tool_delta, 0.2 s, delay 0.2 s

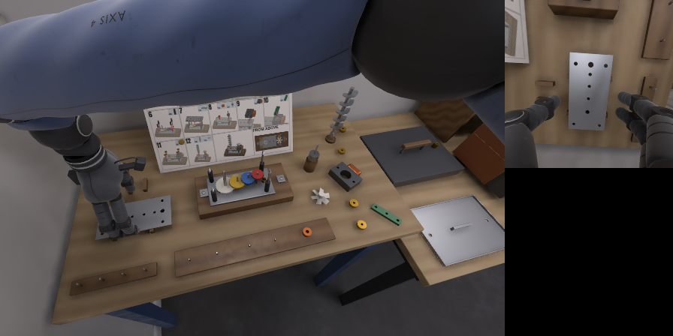R -279 520 266, 0 100 0, 24 0 -97, 98, tips 0 -61 177, 15 60 178, -15 60 178. Base. Camera 588, 3 80 60, 100 -4 0

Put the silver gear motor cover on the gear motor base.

R501499534500500500501t500500500i500500500m500500500 B500500500
